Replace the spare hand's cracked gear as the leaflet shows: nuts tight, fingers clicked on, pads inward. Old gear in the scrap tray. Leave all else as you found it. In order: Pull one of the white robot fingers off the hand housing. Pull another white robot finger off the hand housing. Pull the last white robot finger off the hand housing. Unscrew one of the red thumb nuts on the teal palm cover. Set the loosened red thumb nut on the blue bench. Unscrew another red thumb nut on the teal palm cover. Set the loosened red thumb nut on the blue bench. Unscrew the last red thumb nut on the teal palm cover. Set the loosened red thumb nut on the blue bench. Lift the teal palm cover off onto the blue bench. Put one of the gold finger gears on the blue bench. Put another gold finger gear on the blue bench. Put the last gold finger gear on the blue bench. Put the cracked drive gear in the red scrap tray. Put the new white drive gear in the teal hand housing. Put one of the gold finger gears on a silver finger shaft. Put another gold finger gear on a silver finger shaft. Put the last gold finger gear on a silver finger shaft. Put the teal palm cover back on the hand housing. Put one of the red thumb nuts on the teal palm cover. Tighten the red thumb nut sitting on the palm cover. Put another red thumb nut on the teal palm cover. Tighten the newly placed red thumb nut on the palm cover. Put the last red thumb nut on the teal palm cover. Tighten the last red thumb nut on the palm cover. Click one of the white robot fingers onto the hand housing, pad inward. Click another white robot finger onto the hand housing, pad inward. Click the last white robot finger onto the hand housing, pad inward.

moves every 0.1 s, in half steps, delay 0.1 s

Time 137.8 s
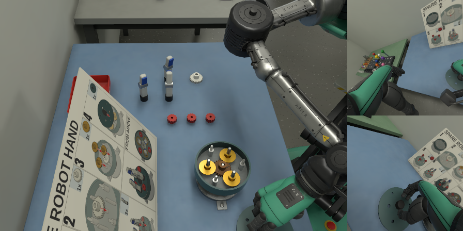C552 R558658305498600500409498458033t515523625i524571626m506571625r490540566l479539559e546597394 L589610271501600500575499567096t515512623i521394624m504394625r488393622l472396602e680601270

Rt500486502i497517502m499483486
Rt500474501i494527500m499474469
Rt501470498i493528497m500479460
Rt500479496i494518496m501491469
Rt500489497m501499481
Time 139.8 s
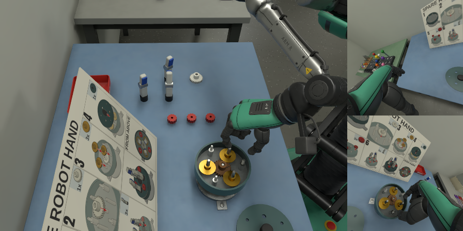C552 R540633341498600499408498538018t515523625i515569626m506543575r490540566l479539559e542574413 L589610271501600500575499567096t515512623i521394624m504394625r488393622l472396602e680601270

R491524520503514499500t500501499i500497499e501494503
Rt500504498i500491498m500500498r500500499l500500499
Rt500502499i500497499m500500499r501500500l500500501
Rt500506499i500495499m500500499r500500499l500500499
R500502500t501510498i501492498m500500497r500500497l501500497
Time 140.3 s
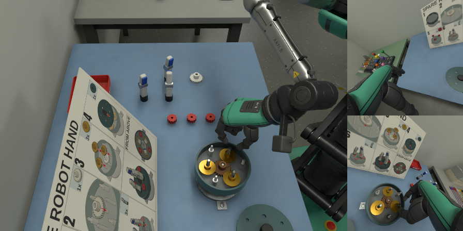C552 R538637345498600501411498546010t515528623i516563624m506543573r490540566l479539559e542572414 L589610271501600500575499567096t515512623i521394624m504394625r488393622l472396602e680601270

R498510499500502500500t501514497i502487496l501500497
R499518502t499495502i499506502m500500502r500500501l500500502
R499526502501502503500t499490503m500500502l500500502
R499532502m500500502
R500534500m500500501l500500501
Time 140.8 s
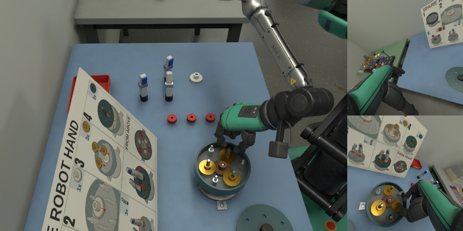C552 R538641345497600501412497547009t515529624i515564625m506543573r490540565l479539559e542574413 L589610271501600500575499567096t515512623i521394624m504394625r488393622l472396602e680601270

R500532500t500505500i500496500
R500520500t500507500i500494500
Ri501493500
R502500501498498499500i501493500
R502500501t500500499i501492499
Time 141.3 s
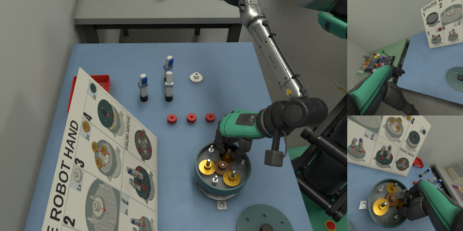C552 R538647345497600501412497547004t515533625i516560626m506543574r490540566l478539560e541577412 L589610271501600500575499567096t515512623i521394624m504394625r488393622l472396602e680601270

Rt501505499i501494498
Rt501513496i502489495m500500498r500501498l501501498
R500500500500498500500t502519494i503484493m500500497r500500497
Rt502519493i503483493m500500497r500500497l501500497
Rm500500497r500500497l500500498
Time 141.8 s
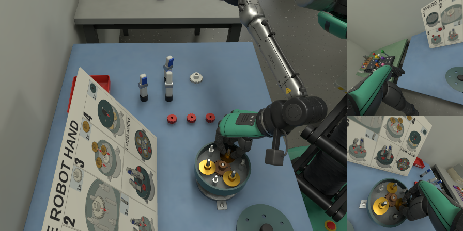C552 R538647345497600500411497546002t515534624i516558625m506543572r490540564l479540558e541577413 L589610271501600500575499567096t515512623i521394624m504394625r488393622l472396602e680601270

Rt502518494m500500497r500500497l500500498
R500496500t502516495i502484494m500500497r500500497l500500498
R502478501t502515496i502486495m500500497r500500497l501501498
R502456501t502514496i502487496m500500497l501501498e504480505
R500446500t501513496i502488496m500500497r500501497l500501498e506470506
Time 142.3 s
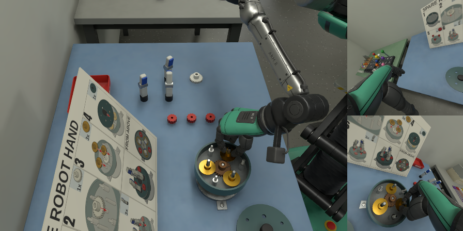C552 R538644345497600500411497546002t515534624i516558626m506544567r490540559l479540554e541576413 L589610271501600500575499567096t515512623i521394624m504394625r488393622l472396602e680601270

R499446502501498498500t501512496m500500497l500500498e510460511
R488448512501484498500m500500497l500500498e508462530
R473454521500466500500t501511497i502488496m500501498r499501499l500501498e503474558
R454472538499446502500e498496598
R441494553499428502500m500501499r500501499e497530631
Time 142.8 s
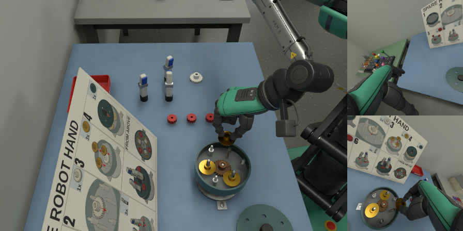C552 R535631347498600501406498534003t515534624i516559626m506544563r490541557l479541551e543567421 L589609271501600500575499566096t515512623i521394624m504394625r488393622l472396602e680601270

R432506560499416502500r500502499
R429520561499412502500i501489496
R434544556497416501500
R442570552497424501500
R456590539497444501500
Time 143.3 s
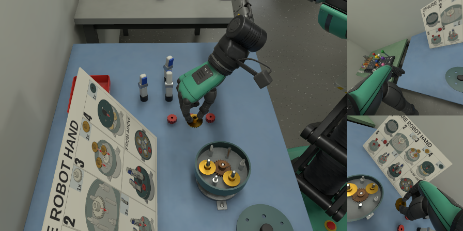C552 R516638363499600501410499455003t515534625i516559626m506545563r490543556l478542551e547581458 L589610271501600500575499567096t515512623i521394624m504394625r488393622l472396602e680601270

R471598525497466501500
R486586512499484502500
R497566505
R500540500
R500522500
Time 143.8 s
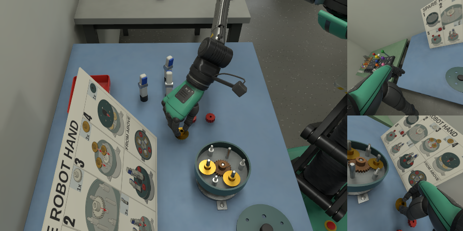C552 R511658368498600500423499436003t515534625i516559626m506545563r490543556l478542551e551590465 L589610271501600500575499567096t515512623i521394624m504394625r488393622l472396602e680601270

R500514500
R500512500t501508498i501492498
Rt500503499i500497499
R502502501t500499500i500501500
Rt500499500i500501500
Rt500498500i500502500
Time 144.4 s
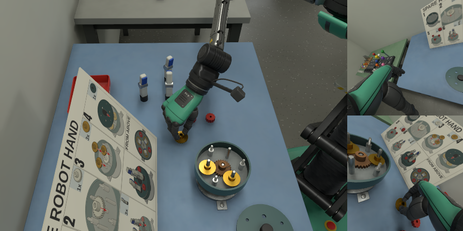C552 R511662368498600500423499436004t515533625i516559626m506545563r490543556l478542551e550590464 L589610271501600500575499567096t515512623i521394624m504394625r488393622l472396602e680601270

Rt500497500i500502500
Rt500494500i499506500m500500502r500499501l500499501
Ri499507499r500499502
Rt500498500i499507499m500499507r500498506l500499504
Ri500503500m500497506r500499504l500499503
Ri500499501m500499507r500499507l501499506
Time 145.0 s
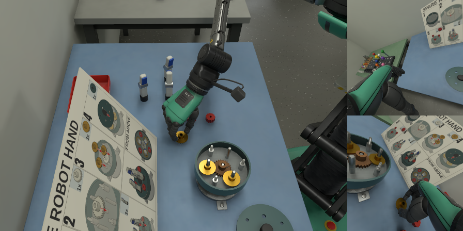C552 R511662368498600500423499436014t515527625i515567625m506545566r490542558l478541552e550590465 L589610271501600500575499567096t515512623i521394624m504394625r488393622l472396602e680601270

Ri500498500m500500505r500499505
Rr500499503l501499504
Rr500500502l500500502
Rm500500501r500500501l500500501
R500496500
R500486500
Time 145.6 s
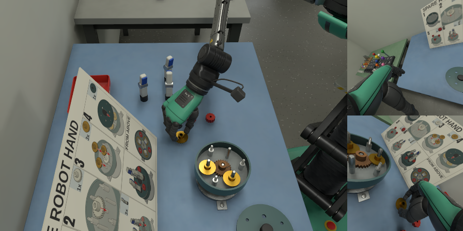C552 R511662368498600500423499436013t515527625i515567625m507543573r490540566l479539559e550590464 L589610271501600500575499567096t515512623i521394624m504394625r488393622l472396602e680601270

R500470500
R501442498500498500500
R504418493500494500500
R510404478500480500500
R520402458501464498500
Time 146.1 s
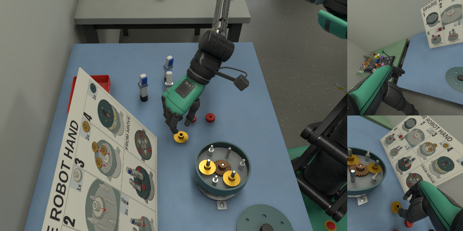C552 R511651367498600500424499435013t515527625i515567625m507543574r490540566l479539559e551589466 L589610271501600500575499567096t515512623i521394624m504394625r488393622l472396602e680601270

R532424430501442498500
R542456409503424499500
R545484401502418501500
R543500407500420500500e468480416
R536514428498438499500e477488428
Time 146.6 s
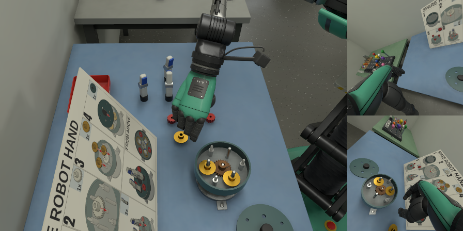C552 R521635348499600502471502404013t515527625i515567625m507543574r490540566l479539559e545583454 L589610271501600500575499567096t515512623i521394624m504394625r488393622l472396602e680601270

R524518451497458501500
R512514477497478501500
hold
hold
hold
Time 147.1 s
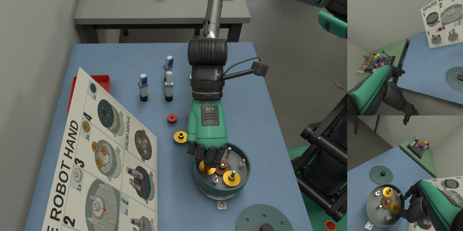C552 R526637337499600502506502400013t515527625i515567625m507543574r490540566l479539559e541582442 L589610271501600500575499567096t515512623i521394624m504394625r488393622l472396602e680601270

hold
hold
hold
R499502502
hold
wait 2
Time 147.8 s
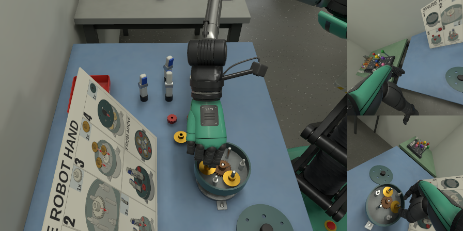C552 R526638337499600501506501400013t515527625i515567625m507543574r490540566l479539559e541582443 L589610271501600500575499567096t515512623i521394624m504394625r488393622l472396602e681601270

R500508500500502500500
R500518500500504500500
R502526501
R500530500
R500534500
R500534500t500504500i500498500
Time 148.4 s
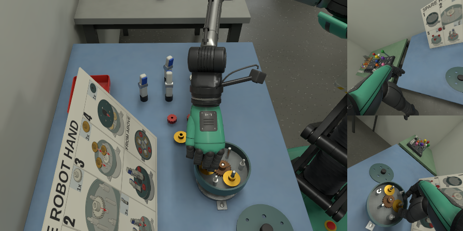C552 R526643337499600501504501400013t515527625i515567625m507543574r490540566l479539559e541584442 L589610271501600500575499567096t515512623i521394624m504394625r488393622l472396602e681601270

R500520500500500500500t500506499i500496500
Rt500506500i500496500
R502498501500498500500t500503500i500501500
Rt501506498i501494498r500500499
Rt501512496i502487496m500500497r500500497l500500498
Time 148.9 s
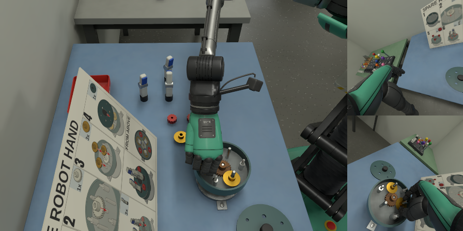C552 R526648337499600502505502400008t515531625i515566626m507543574r490540566l479539559e541586442 L589610271501600500575499567096t515512623i521394624m504394625r488393622l472396602e681601270

Rt502517494i503482495l501500497
R500498500500498500500m500500497r500500497
Rm500500497r500500497l501501498
Rm500500497r500500497l501500498
Rm500500497r500500497l500500498
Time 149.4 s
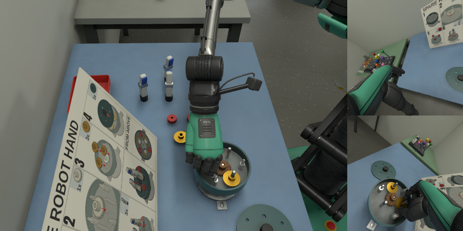C552 R526648337499600502506502400009t515531624i516566626m507543570r490540562l479540556e541586442 L589610271501600500575499567096t515512623i521394624m504394625r488393622l472396602e681601270

hold
Rm500500497r500501497l500500498
R501498498
Rm500500497l500501498
Ri502483494m500501498r499501498
hold
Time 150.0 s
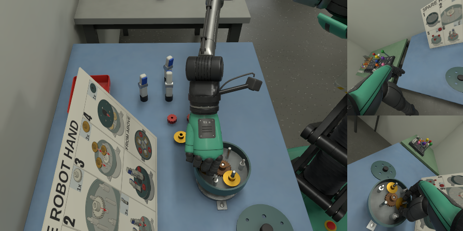C552 R526648337499600502506502400009t515531625i516565626m507543565r490541558l479540553e541586442 L589610271501600500575499567096t515512623i521394624m504394625r488393622l472396602e681601270

hold
R502496501t502516495i503485495m500501499r500502499l500501499
Rt501514496i502486496
R500496500t502513496i502487496
Ri502488496
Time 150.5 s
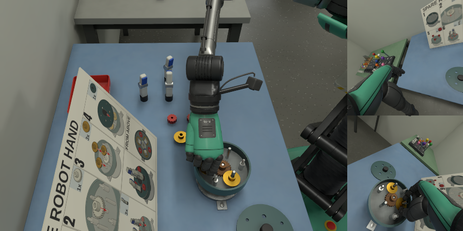C552 R526648337499600502506502400010t514531625i515565625m507545563r490543556l478541551e541586442 L589610271501600500575499567096t515512623i521394624m504394625r488393622l472396602e681601270

R500496500t502512497i502489497
R500494500
R502476501t501511497
R502458501i501490497
R502450501
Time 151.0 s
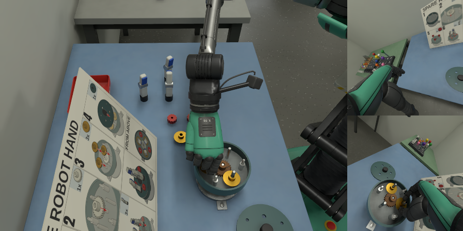C552 R526647337499600502506502400010t515531625i515565625m507545563r490543556l478542551e541585442 L589610271501600500575499567096t515512623i521394624m504394625r488393622l472396602e681601270

R502450504500502500500e503482506
R501454522500514500500t501506498i501495499e510478527
R500464547500528500500
R502470575500544500500t499493503i499507503m499498512r500497510l501497509
R504482595500556500500t499496503i499503503
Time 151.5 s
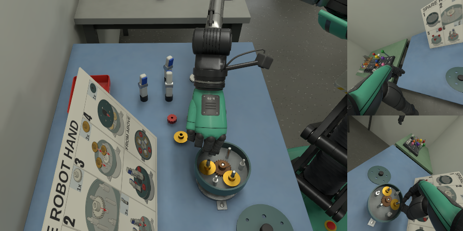C552 R526633341499600501495501400000t516542622i517556623m507545563r490543556l478542551e543581448 L589609271501600500575499566096t515512623i521394624m504394625r488393622l472396602e680601270

R504498600499560502500t499498502i499501502
R504522595500558500500t500504500i500495500r500500503
R504534565500540500500t500505500i501493500m500501500
R501524526t500505500i501494500
Rt500501500
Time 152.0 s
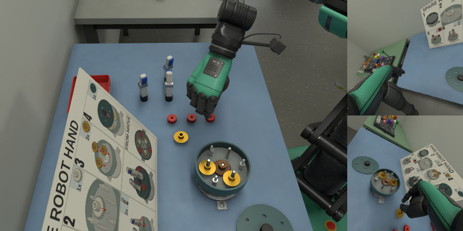C552 R527634364498600500450499414000t515539624i516557626m506543575r490540566l479539560e555589471 L589610271501600500575499567096t515512623i521394624m504394625r488393622l472396602e681601270

Rt501506498i501492497m500500499r500500499l500501499
Rt501510497i502488496m500500497r500500497l501500497
R500498500t501511496i502489496r500500498l501500498
R500492488500492500500t501507497i501493497
R499486469500482500500t500495499i499504499m500500501r500500501l500500501
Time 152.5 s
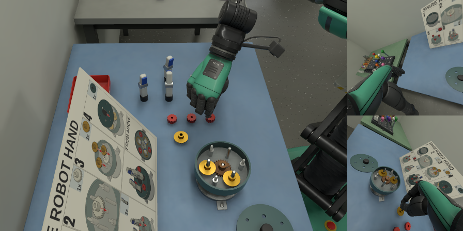C552 R527636365498600500447499415000t515542624i517552626m506544572r490540564l479539558e555589471 L589610271501600500575499567096t515512623i521394624m504394625r488393622l472396602e681601270

R499488443501466498500t500486500i498513500m500500503r500500502
R497494419501452498500t500485500i499515500m500500502l500500501
R497502407500446500500t500489501i499511501m500500502l500500501
R497508407500444500500
R497514426500454500500t500499500
